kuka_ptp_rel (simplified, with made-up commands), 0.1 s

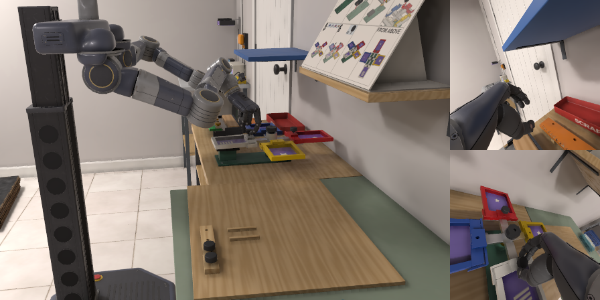R joints -1 70 -70 75 27 -115 103, 539 -15 110, 0 0 -100, 70 -71 0, 20, tips 13 28 125, 24 63 125, 6 63 125, -10 42 56, -22 41 51. L joints 64 90 -113 104 9 -82 137, 562 435 157, 60 28 -75, -28 -80 -52, 33, tips 15 -23 124, 24 -71 125, 7 -71 125, -10 -41 66, -21 -39 60. Torso joints 534. Base. Camera 228 -1477 517, 14 94 -31, 99 -16 -2

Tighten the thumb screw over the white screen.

R: PTP_REL {A1 1.30, A2 -0.14, A3 -0.76, A4 1.84, A5 -0.01, A6 1.78, A7 -2.91}
R: GRIP(25.1)
R: SET_thumb({thumb_x -0.4, thumb_y -1.6, thumb_z 0.0})
R: SET_index({index_x 0.2, index_y 1.4, index_z -0.2})
R: SET_middle({middle_x 0.0, middle_y 1.5, middle_z -0.1})
L: PTP_REL {A1 0.04, A2 -0.01, A3 -0.02, A4 -0.02, A5 -0.02, A6 0.06, A7 0.01}
L: GRIP(33.7)
